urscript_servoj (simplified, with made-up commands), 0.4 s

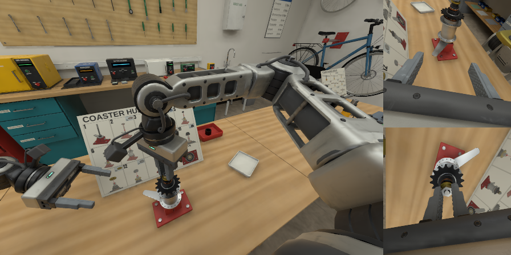R joints 104 32 -92 120 -77 89 -33, 337 -76 190, 0 0 -100, 86 51 0, 16. L joints 66 47 -76 85 -37 77 -91, 414 98 141, -37 -85 -37, -92 40 0, 79. Torso joints 433. Base. Camera 118 -40 475, 74 -38 -56, -45 -89 0
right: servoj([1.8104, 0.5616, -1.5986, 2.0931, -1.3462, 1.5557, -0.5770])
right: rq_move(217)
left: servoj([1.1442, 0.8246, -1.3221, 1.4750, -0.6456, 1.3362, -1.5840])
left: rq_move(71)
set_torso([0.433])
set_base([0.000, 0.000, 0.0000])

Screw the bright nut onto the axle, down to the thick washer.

right: servoj([1.8732, 0.5573, -1.6662, 2.0934, -1.3164, 1.5012, 0.3737])
right: rq_move(233)
left: servoj([1.1436, 0.8239, -1.3224, 1.4740, -0.6460, 1.3360, -1.5848])
